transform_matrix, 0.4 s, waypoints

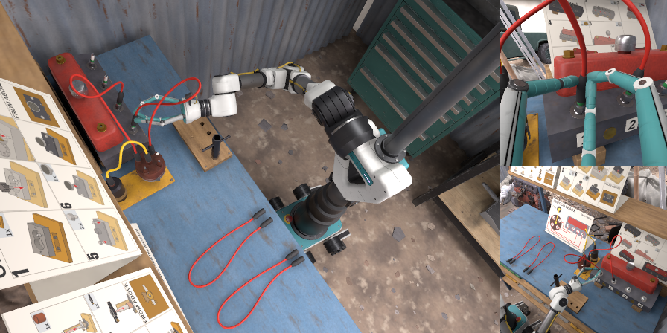R 583 -489 172, 97 -23 1, -19 -84 -51, 15, tips 0 -14 199, 15 2 198, 11 6 192. Camera 664 140 1218, -29 -28 -91, -87 47 13
matrix: -0.130 -0.194 0.972 0.583 -0.490 -0.840 -0.233 -0.489 0.862 -0.507 0.014 0.172; gripper: 0.015; thumb: 0.000 -0.014 0.199; index: 0.015 0.002 0.198; middle: 0.011 0.006 0.192

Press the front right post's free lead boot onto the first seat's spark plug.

matrix: -0.113 -0.209 0.971 0.583 -0.490 -0.839 -0.237 -0.490 0.864 -0.503 -0.008 0.177; gripper: 0.041; thumb: 0.000 0.020 0.184; index: -0.027 -0.015 0.177; middle: 0.027 -0.015 0.178
